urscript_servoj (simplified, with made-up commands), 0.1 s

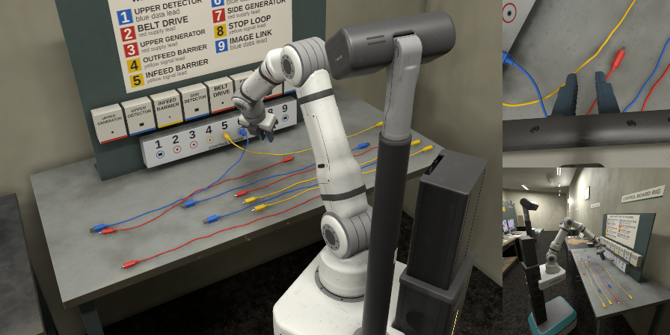R joints 25 23 106 -39 42 87, 526 -324 102, 5 -49 -87, -99 -11 0, 21. Torso joints 428. Base. Camera -336 871 936, 52 -66 -54, -81 -59 -6
servoj([0.4413, 0.4033, 1.8517, -0.6886, 0.7256, 1.5118])
rq_move(207)
set_torso([0.428])
set_base([0.000, 0.000, 0.0000])

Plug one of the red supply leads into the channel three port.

servoj([0.4355, 0.4283, 1.8376, -0.6934, 0.8066, 1.6769])
set_base([0.000, 0.000, 0.0001])
